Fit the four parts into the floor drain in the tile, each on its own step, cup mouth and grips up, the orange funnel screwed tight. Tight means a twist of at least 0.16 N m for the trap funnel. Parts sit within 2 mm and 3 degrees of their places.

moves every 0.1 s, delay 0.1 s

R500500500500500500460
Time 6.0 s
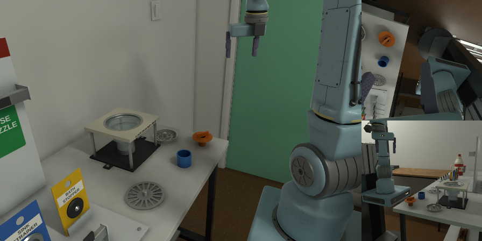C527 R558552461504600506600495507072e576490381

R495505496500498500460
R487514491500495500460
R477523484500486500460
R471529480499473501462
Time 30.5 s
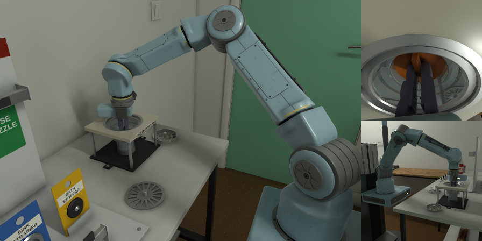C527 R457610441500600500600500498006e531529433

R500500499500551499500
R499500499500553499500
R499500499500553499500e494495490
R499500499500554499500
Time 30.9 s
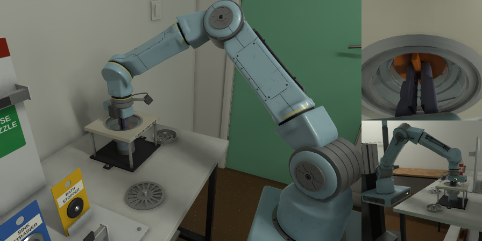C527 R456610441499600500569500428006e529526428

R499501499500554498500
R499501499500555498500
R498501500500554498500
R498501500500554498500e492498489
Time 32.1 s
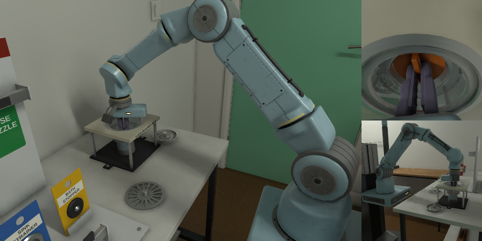C527 R455610441500600500400500510006e520521412

R500501502500555500500
R500501502500554500500
R500501501500554500500
R501501501500554500500
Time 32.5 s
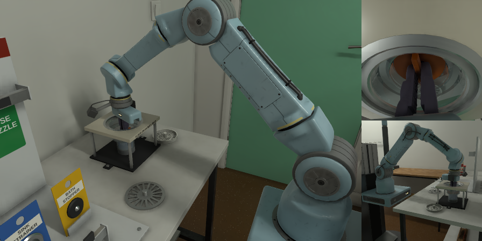C527 R455611442500600500438500579006e516520406

R501501501500554499500e492501488
R501501501500550499500
R501501501500545499500
R501501501501539499500
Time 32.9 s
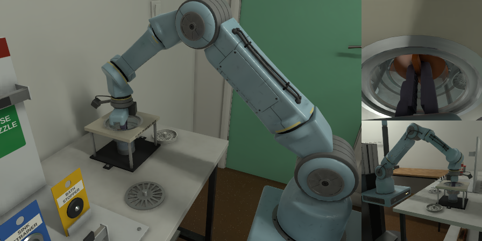C527 R456611442500600500512500599006e513520400

R500501501501533500500
R500501501500526500500
R500501501500521500500
R500501501500517500500e494503491
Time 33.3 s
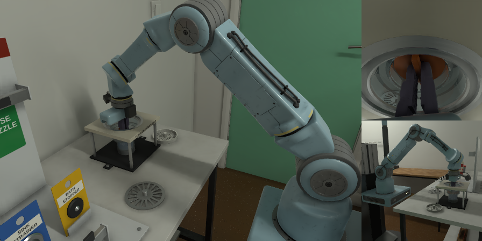C527 R456611442500600500559500581006e510521395

R500501501500514500500e492504488
R500500501500509500500
hold
hold
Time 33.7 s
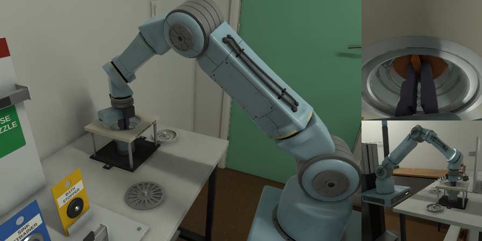C527 R456611441500600500574500568006e508522391

R501500502500500500516e498502497
Re497502496
R501498502
R501494501e499499496
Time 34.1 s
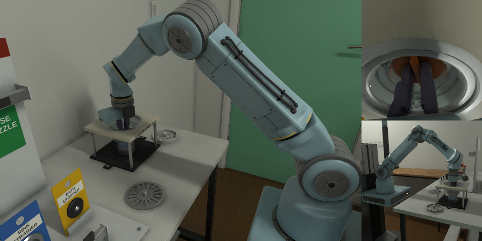C527 R457611442500600500574500567018e507523390

R502482501501500500500
R503470502501498501500
R510462509503493503500
R518462517506488506500
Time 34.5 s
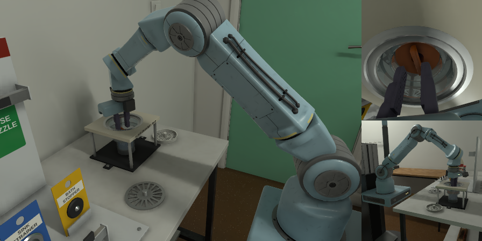C527 R457603442499600501573500568022e509520388

R526470523507486508500
R533479529507484509500
R536490531507483510500
R536498530506483510500
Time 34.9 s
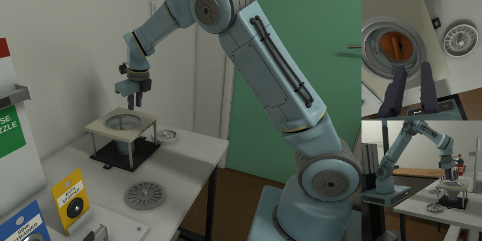C527 R468590452487599509558500582022e523509390

R533511528505484511500
R528523524504484511500
R522533518504484511500
R514537512503485510500
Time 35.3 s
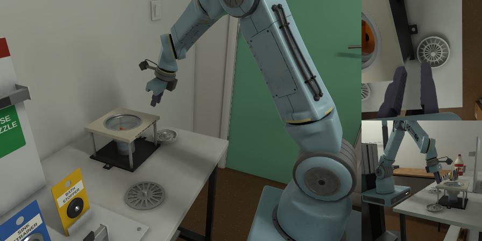C527 R483594464469594511535500594022e536504400

R508539507503487509500
R505538504502488508500
R503533501501491506500
R501527500500495504500e510514528
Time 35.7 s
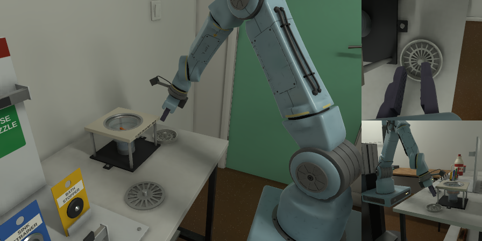C527 R487611467454589508516500599022e543509416

R500517500e506510518
R500507500
hold
hold
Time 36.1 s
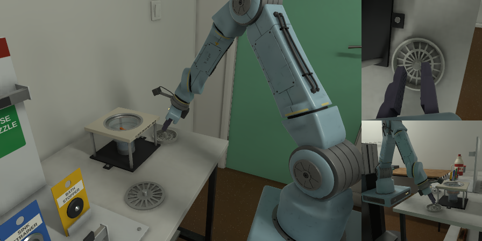C527 R487618468451587506512500599022e546513424

R500501500
R500509500
R500517500
R500519499
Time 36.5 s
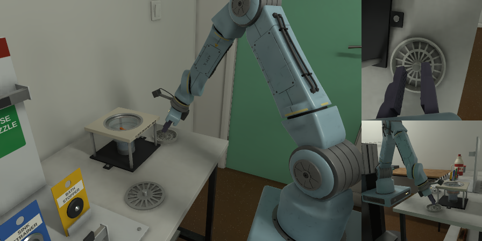C527 R487621468451587506512500599022e546514425

R500515499
R500507500
R500502500
hold
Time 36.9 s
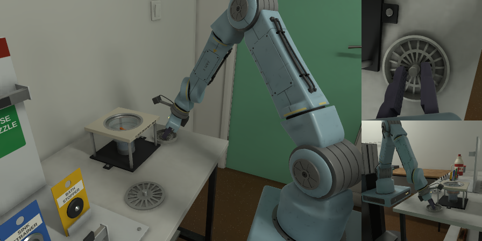C527 R487626467451587506511500599022e546517430

hold
R500500499500500500487
R500500497
hold
hold
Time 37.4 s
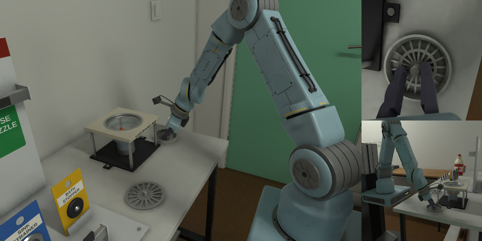C527 R487626467451587506512500599022e546517430

hold
R499499500
R499496500
R500491500500500500495
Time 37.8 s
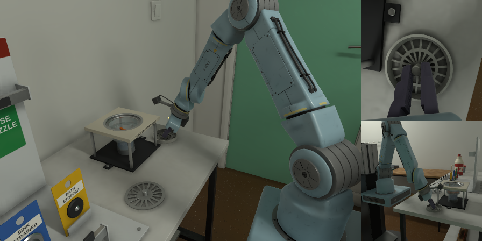C527 R487626467451587506511500599012e546517430

R500479500
R500467500500501500504
R500457500500504500500
R500450501500506500500
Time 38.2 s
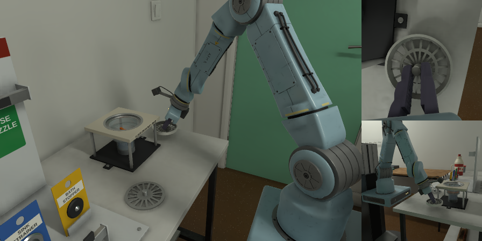C527 R487616467451587506513500599012e545512423

R499448501500506500500
R499449501500507499500
R499448500500508499500
R497448498500507500500
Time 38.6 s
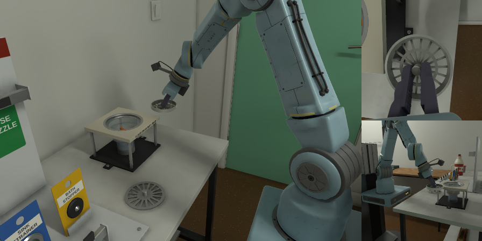C527 R487593467452587511523500597012e547503408

R493451496500507500500
R487455492500507500500
R477468483501508500500
R469486476501508500500e494498484
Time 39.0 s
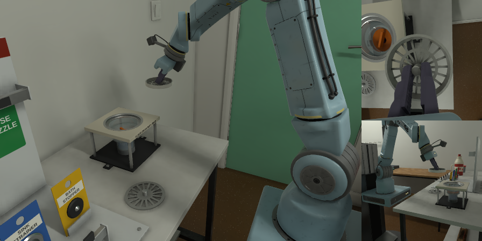C527 R483572464454587516533500594012e549497396

R464506472500507500500
R466522473500507500500
R468531474500507500500
R470533475500507500500
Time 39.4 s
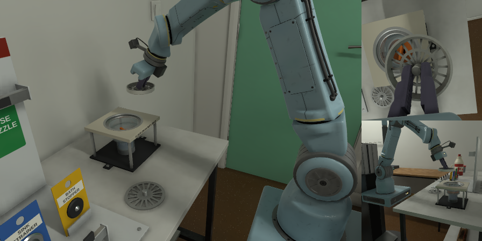C527 R468577453456587522544500590012e544498390

R474530479500506500500
R478528483500504500500
R485526487500503500500
R492522492
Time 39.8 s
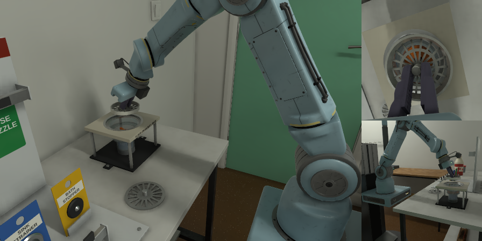C527 R457590444458587525551500586012e532502387

R497512497
hold
hold
hold
R500505498
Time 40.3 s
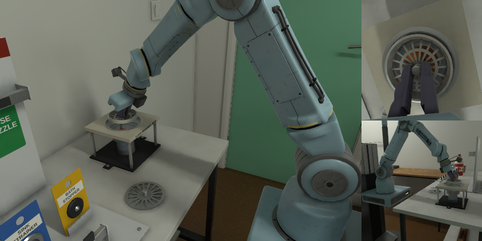C527 R456594443458587525551500586012e529504387

R500510497
R500514498
R501515500
R501514500
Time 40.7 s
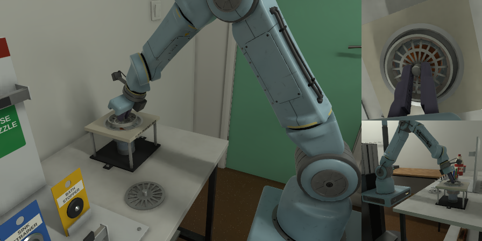C527 R456598442458587525551500586012e527505387

R500512500
R500509500
R500507500
hold
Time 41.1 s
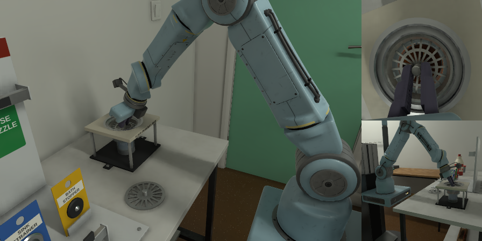C527 R456603442458587525551500586012e526507390

hold
hold
R501500501500500501510
R501500502
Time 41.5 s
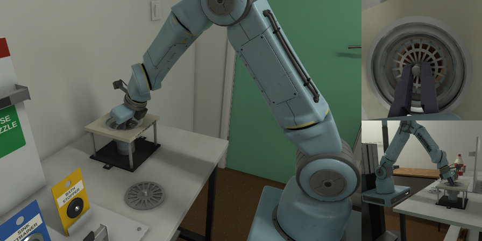C527 R456604442457587525551500586012e526507391

R501498502
R500494500
R502482497
R504473491500499500500
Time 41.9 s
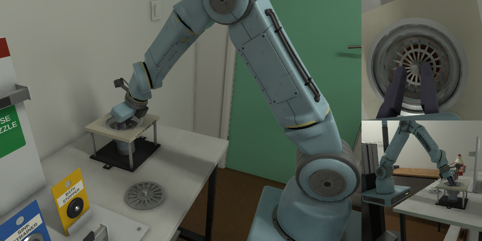C527 R457602443457587525551500586022e526507391

R510474476500496499500
R516483462500494499500
R519491454500493499500
R520499453500493499500
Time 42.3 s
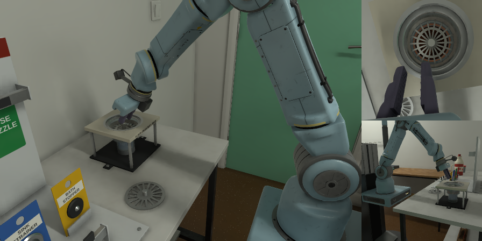C527 R462593430456587522546500589022e535500382

R520504452500492499500
R520507452499492499500
R519512455499492499500
R518518457500492499500
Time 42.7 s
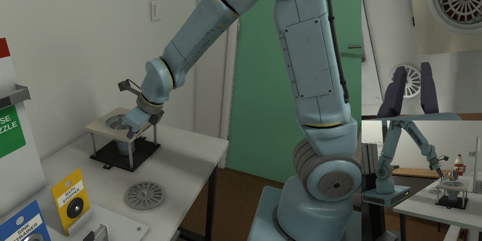C527 R470595410455588517535500594022e545495374

R516523463500493499500
R513527469499494499500
R509528478499494499500
R506527486500495499500
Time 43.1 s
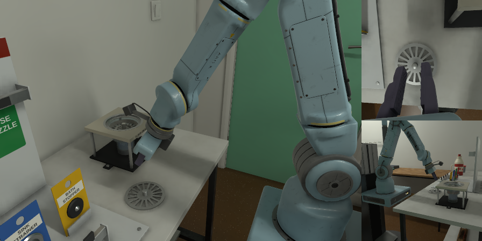C527 R476605394455588512525500597022e546494374

R504526491500496500500
R502524493
R502522497499499500500e484512525
R501515498
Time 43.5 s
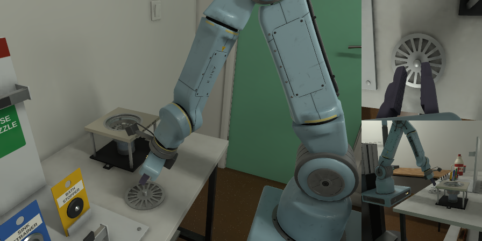C527 R478616391454588510520499598022e539498383

hold
hold
hold
hold
hold
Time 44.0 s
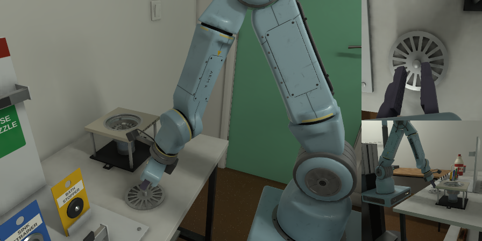C527 R478619391454588509520500598022e536501388

R498509500
R497518499
R498519500
R500514499
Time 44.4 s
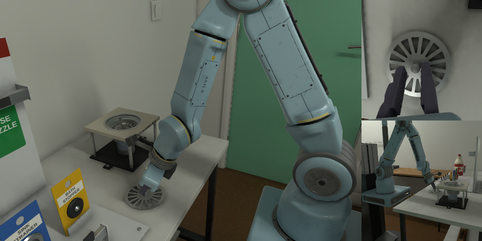C527 R477624390454589509520500598022e533503391

hold
R500502500
hold
hold
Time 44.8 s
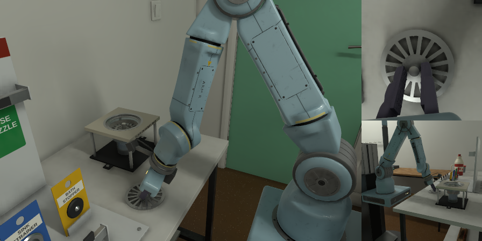C527 R477626390454588509520500598022e529506393

R500500499500500500487
R500500497
hold
hold
hold
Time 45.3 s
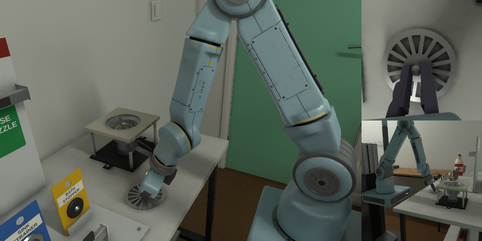C527 R477627389454588509520500598014e529506393

R499499500
R499496500
R500490500500500500490
R500478501
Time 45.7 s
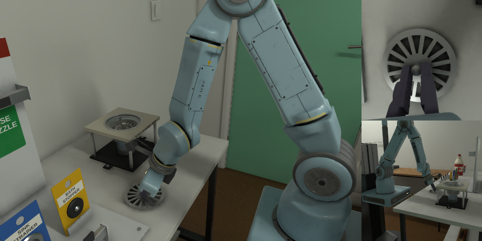C527 R477625390454589509520500598013e531504392

R499466502
R499464503
R498468505
R497471507
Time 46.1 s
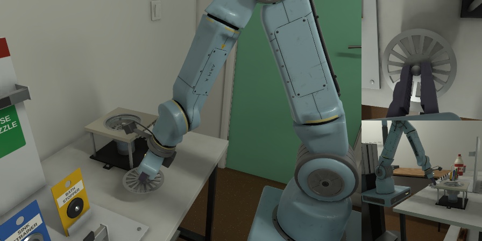C527 R477612391454589509520500598013e540498383

R494467510
R491460519500499500500e519492481
R487459530
R484467542
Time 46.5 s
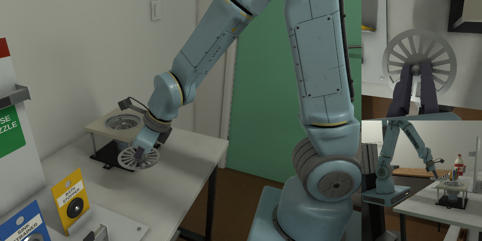C527 R474597397454589508519500598013e549494373

R481480545
R480489549
R479495551
R479500550
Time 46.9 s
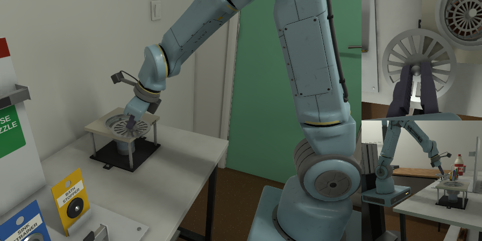C527 R466589417455589508519500598013e546495377

R480502548
R482504544
R485507535500499501500
R490512525
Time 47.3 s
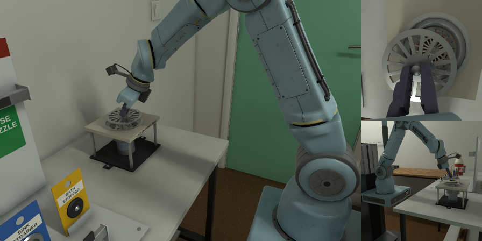C527 R458590437455589508519500598013e535501388

R494512515
R497506505
hold
hold
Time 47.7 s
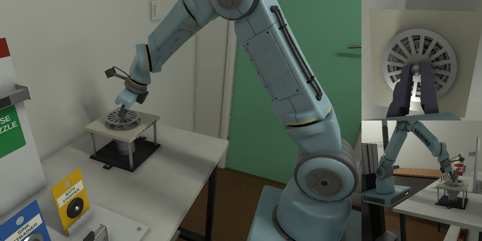C527 R455594443454588508518500598013e530505394

hold
R501506500
R502511500
R502511500
R501508500
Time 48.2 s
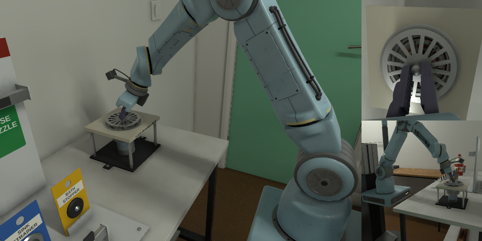C527 R456596443454588508518500598013e530506395

R500504500
hold
hold
R501500501500500500527
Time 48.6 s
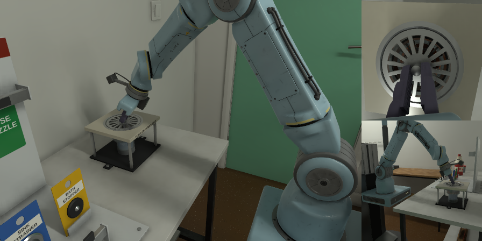C527 R456599443454588508518500598013e529506395

hold
R500498502
R500494501
R502484501
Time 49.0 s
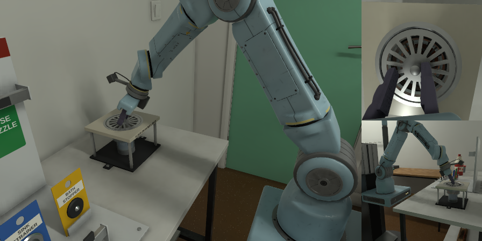C527 R456598443454588508518500598040e529506396

R505473500
R508465499
R511463497
R512465497
